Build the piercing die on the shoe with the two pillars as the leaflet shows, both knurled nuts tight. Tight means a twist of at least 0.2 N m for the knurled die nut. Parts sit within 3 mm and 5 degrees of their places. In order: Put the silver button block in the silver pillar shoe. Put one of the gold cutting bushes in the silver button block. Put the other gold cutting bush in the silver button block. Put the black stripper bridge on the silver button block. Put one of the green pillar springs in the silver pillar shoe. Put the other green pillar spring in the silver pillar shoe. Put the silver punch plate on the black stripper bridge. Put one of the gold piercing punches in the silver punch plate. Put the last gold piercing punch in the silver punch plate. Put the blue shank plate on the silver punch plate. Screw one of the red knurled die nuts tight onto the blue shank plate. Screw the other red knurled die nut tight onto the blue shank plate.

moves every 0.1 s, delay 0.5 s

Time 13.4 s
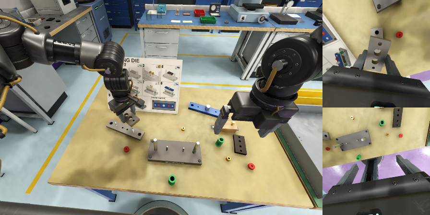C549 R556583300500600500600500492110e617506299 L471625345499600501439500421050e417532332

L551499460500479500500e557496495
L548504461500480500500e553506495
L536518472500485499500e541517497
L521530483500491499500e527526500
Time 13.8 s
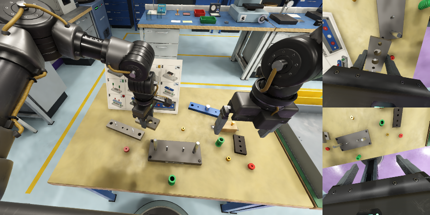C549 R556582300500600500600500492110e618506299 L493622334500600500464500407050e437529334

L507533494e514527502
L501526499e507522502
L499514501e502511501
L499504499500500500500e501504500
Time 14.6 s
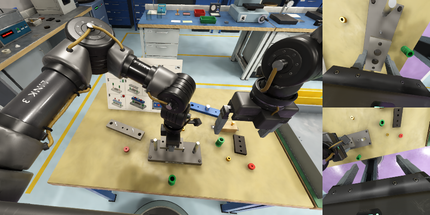C549 R556582300500600500600500492110e618506298 L514636318500600500492500400050e462539333

hold
hold
L507501499
L513505499
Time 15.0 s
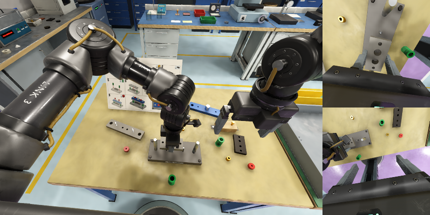C549 R556582300500600500600500492110e617506299 L513636318500600501492501400050e462539333

L514509499
L510511499
L504511500
L501510499
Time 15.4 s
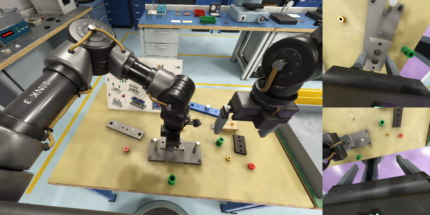C549 R556582300500600500600500492110e618506299 L514636318500600501492501400050e462539333

hold
L500501500
L500498500
hold
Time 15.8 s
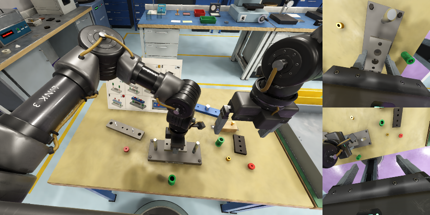C549 R556582300500600500600500492110e617506299 L518641318500600500492500400050e466543332

hold
L500508500
L500517500
L500521500
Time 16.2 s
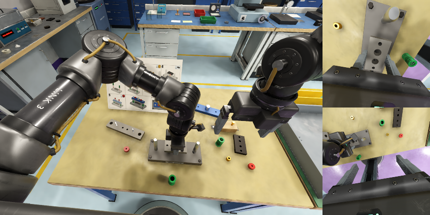C549 R556582300500600500600500492110e617506299 L518643318500600500492500400050e467545332

L499516500
L500509500
hold
hold
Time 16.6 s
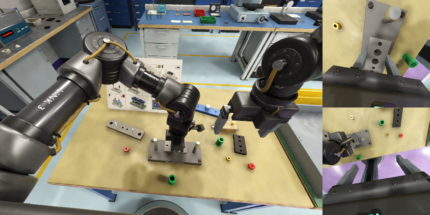C549 R556582300500600500600500492110e618506299 L518646318500600501492500400050e467548333

L499500500500500500500
hold
L499502500500500500512
hold
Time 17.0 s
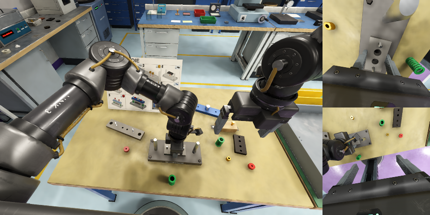C549 R556582300500600500600500492110e617506299 L518651318500600500492500400050e468551332

hold
hold
hold
hold
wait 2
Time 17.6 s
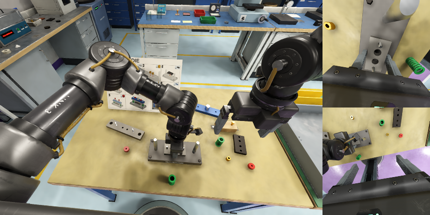C549 R556582300500600500600500492110e617506299 L518651318500600500492500400062e468552333

L500494500
L500483500e499483500
L492475500
L477473501
R498504503500503500460 L459479503
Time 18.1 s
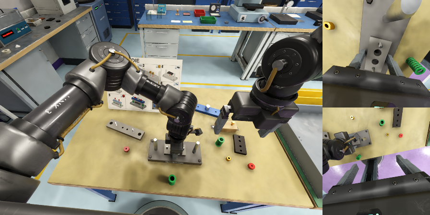C549 R556582300500600500600500492110e617506299 L518651318500600500492500400062e468552333

R494512510500509500460e493500505 L445486506
R489524519500516500460e485500510 L438491509
R486535527500524500460e477499514 L437492513
R483543533500530500460e473509522 L442492522
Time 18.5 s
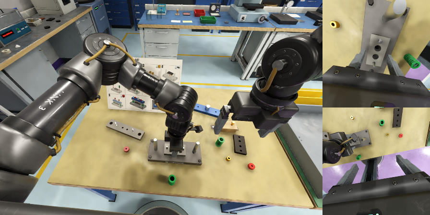C549 R556582300500600500600500492110e617506299 L514643318500600500492500400062e463544333

R482548537500534500465e472523529 L450492534
R482551539501535500500 L461491546
R482553540501536500500 L472492555
R481553540501536500500 L480492558
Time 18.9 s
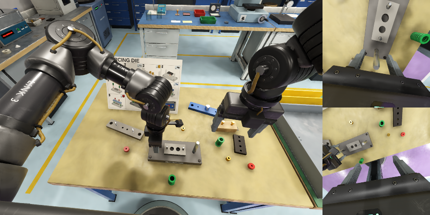C549 R553591306500600500596500473078e612507303 L492638321500600501492501400062e441540336

R481553540501537501500 L485493556e494494498
R481552539501536501500 L488494546e501494499
R481553539501536500500 L491495535
R481551538501535500500 L495497521
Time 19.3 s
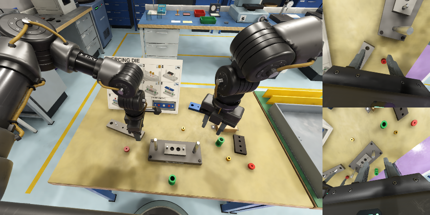C549 R546610321501600500574499433043e602518314 L476635337500600500492500400062e423537335

R482546535501532500500 L497499510
R485537528501526500500 L499500502
R489528521501520500500
R494517513501512501500
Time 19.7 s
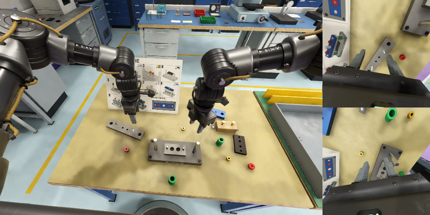C549 R538631337500600499533499406043e591536323 L471633356500600500492500400062e421535334

R497508506501506501500
hold
hold
hold
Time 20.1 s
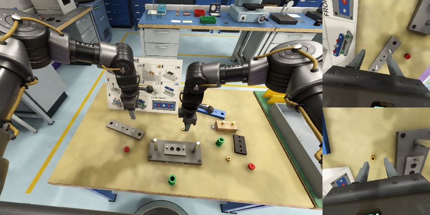C549 R532646348501600499497499400043e582550326 L470633359500600500492500400062e422535334

hold
R501507499
R501514498
R501518498
R500516499
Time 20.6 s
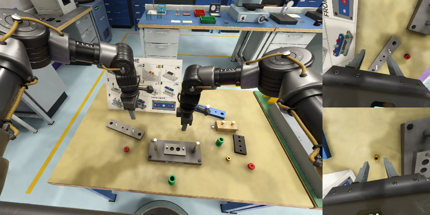C549 R532648350500600500492500400043e581552326 L470633359500600500492500400062e421535334

R500510500
hold
hold
R500499500500500500460
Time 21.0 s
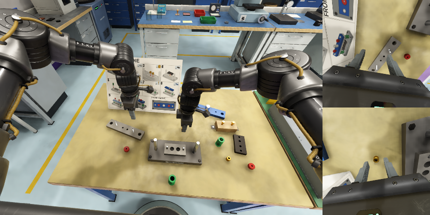C549 R532653349500600500492500400043e580555326 L470633359500600500492500400062e421535334

R500499500500500500460
R500500500500500500460
R500500499500500500460
hold
hold
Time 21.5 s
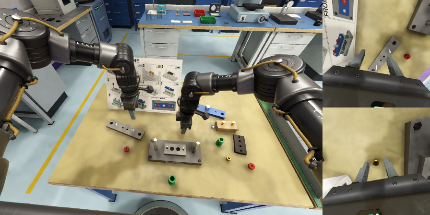C549 R532655349500600500492500400043e580557326 L470633359500600500492500400062e422535334

R500498500
R500492500
R500485500
R500478500
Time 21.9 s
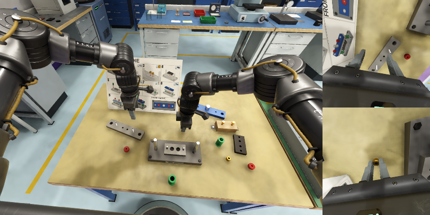C549 R532655349500600500492500400017e580557326 L470633359500600500492500400062e422535334

R500474500
R500476500
R500482500
R501490500
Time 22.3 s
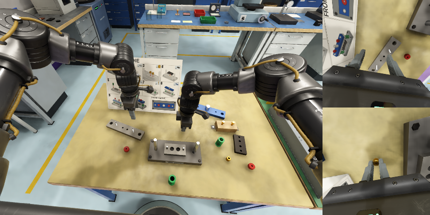C549 R532652349500600500492500400017e581555326 L470633359500600500492500400062e421535334

hold
hold
hold
R494499489
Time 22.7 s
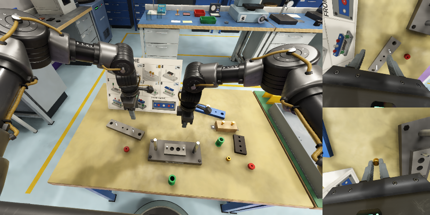C549 R532643349500600500492500400017e582549326 L470633359500600500492500400062e422535334

R486498476e495495501
R478496461e490496501
R473495451
R471495446
R471494449e471493501
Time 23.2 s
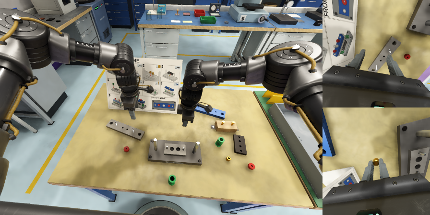C549 R532643349500600500492500400017e582548326 L470633359500600500492500400062e421535334

R477496458e470488500
R484497469e475489499
R492498484e489494500 L500499500
R497500494500500500500e495500500
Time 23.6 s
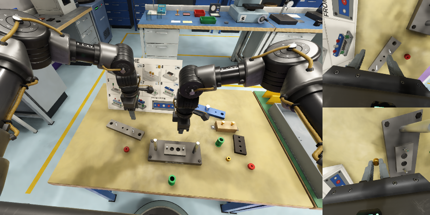C549 R523641333500600501492501400017e577547327 L470633359500600500492500400062e421535334

hold
hold
hold
hold
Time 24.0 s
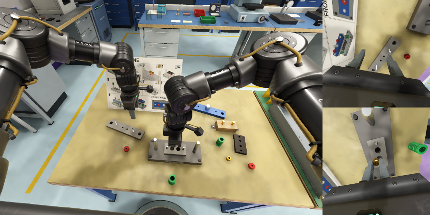C549 R515639319500600500492500400017e568543327 L470632359500600500492500400062e422534334

hold
hold
R500506500
R500511500
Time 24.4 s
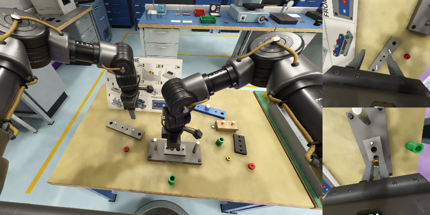C549 R515639318500600501492501400017e568543327 L470632359500600500492500400062e421534334

R500514499
R500513500
R501513500
R501511500
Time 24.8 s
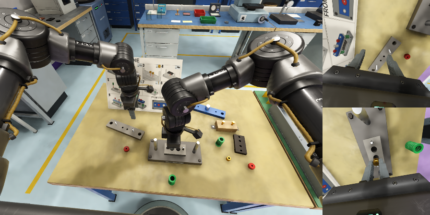C549 R515640318500600501492501400017e568544327 L470632359500600500492500400062e421534334

R500507499
hold
hold
R500501500500500500513
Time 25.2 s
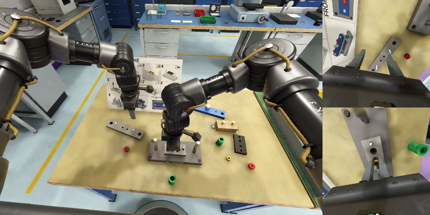C549 R515645318500600501492501400017e567548327 L470632359500600500492500400062e421534334

hold
hold
hold
R500499499
R500489499
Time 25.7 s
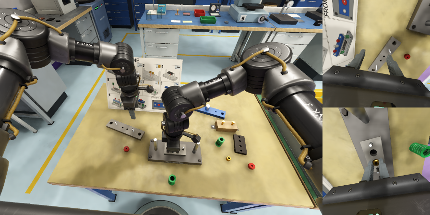C549 R515647318500600501492501400017e567549327 L470632359500600500492500400062e421534334

R500477500
R500462500
R502455499
R511454494
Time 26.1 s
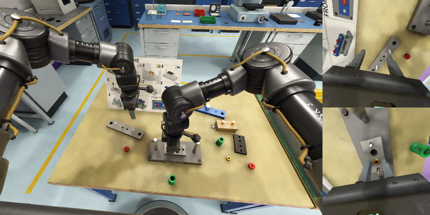C549 R515647318500600500492500400030e567549327 L470632359500600500492500400062e421534334

R523459489499500500512
R539473481
R553488475e547486491
R562501474
